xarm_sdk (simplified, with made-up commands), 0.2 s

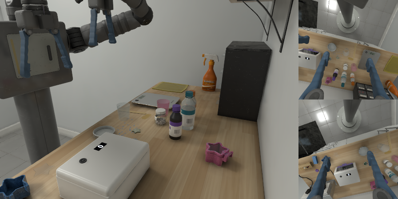R 334 -90 262, 1 2 -100, -1 100 2, 124. L 320 162 326, 0 -2 -100, -22 98 -2, 124. Camera 920 -419 385, -51 78 -35, 84 55 0
right.set_servo_cartesian([334.0, -90.2, 261.6, 179.1, 0.6, -179.2])
right.set_gripper_position(850)
left.set_servo_cartesian([319.7, 162.2, 325.6, -178.8, 0.0, -167.3])
left.set_gripper_position(850)

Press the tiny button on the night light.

right.set_servo_cartesian([359.3, -77.1, 255.6, 175.3, 2.5, -199.3])
left.set_servo_cartesian([394.2, 158.0, 314.6, -174.8, -0.3, -149.8])
